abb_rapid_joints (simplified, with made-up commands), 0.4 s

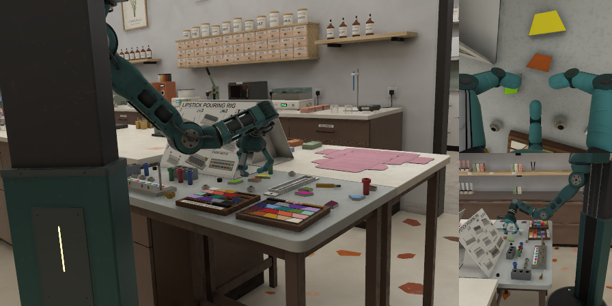R joints 59 35 73 55 -103 98, 434 -351 36, 21 9 -97, -77 -61 -22, 43, tips 0 -30 136, 25 15 136, -26 15 137. Torso joints 687. Base. Camera -947 -469 362, 97 13 -18, 13 -99 -5
MoveAbsJ [58.6,34.7,72.9,54.5,-103.3,97.8], v10, fine, tool0;
g_MoveTo 43.0;
Set_thumb [0.0,-30.2,136.0];
Set_index [25.3,14.6,136.2];
Set_middle [-26.0,15.0,137.1];
Set_torso [686.5];
Set_base [0.0,0.0,0.0];

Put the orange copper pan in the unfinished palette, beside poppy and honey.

MoveAbsJ [57.5,48.2,40.1,57.2,-98.8,82.4], v400, fine, tool0;
g_MoveTo 43.5;
Set_index [25.7,14.4,136.3];
Set_middle [-26.1,14.8,137.2];
Set_base [-0.1,0.0,0.0];
